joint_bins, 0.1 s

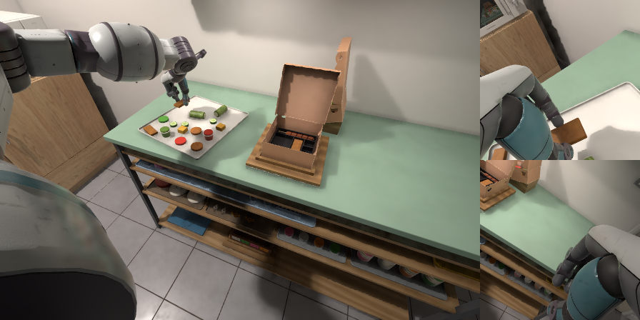R joints 149 81 -97 141 -96 70 -138, 521 -250 292, 1 0 -100, 93 38 1, 22, tips 21 36 153, 30 80 154, 6 79 154. L joints -36 99 54 85 57 -80 114, 647 826 84, 15 2 -99, 19 -98 1, 14, tips 21 -33 153, 23 -82 155, 9 -55 81. Torso joints 365. Base. Head 44 44. Camera 215 57 539, 52 50 -69, 69 -72 0

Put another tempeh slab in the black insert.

128 128 128 128 128 128 128 48 128 128 128 128 128 128 128 128 128 130 130 128 136 129 121 135 0 129 127 128 128 128 128 128 127 127 128 128 128 128 128 128
